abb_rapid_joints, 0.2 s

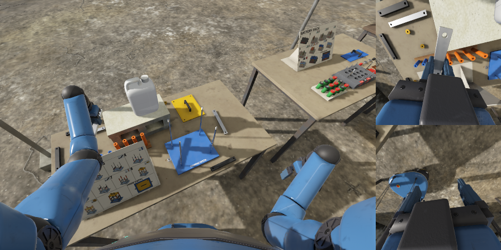R joints 44 8 98 0 -106 -44, 369 -497 200, 0 0 -100, 0 -100 0, 94. L joints 25 39 62 0 -93 -25, 630 474 277, 13 7 -99, 1 -100 -7, 23. Torso joints 784. Base. Head 0 54. Camera 101 -3 980, 58 0 -81, 0 -100 0
T_ROB_R: MoveAbsJ [44.0,8.0,97.5,0.0,-105.6,-44.0], vmax, fine, tool0;
T_ROB_R: g_MoveTo 94.0;
T_ROB_L: MoveAbsJ [25.3,39.3,61.8,-0.1,-92.8,-25.2], vmax, fine, tool0;
T_ROB_L: g_MoveTo 23.5;
Set_torso [784.3];
Set_base [0.0,0.0,0.0];
Set_head [0.1,54.3];

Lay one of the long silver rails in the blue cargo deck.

T_ROB_R: MoveAbsJ [43.6,7.9,97.9,-0.1,-105.7,-43.7], vmax, fine, tool0;
T_ROB_L: MoveAbsJ [25.5,39.8,60.8,0.1,-92.4,-25.4], vmax, fine, tool0;
T_ROB_L: g_MoveTo 0.5;
Set_base [-8.7,-14.5,0.0];
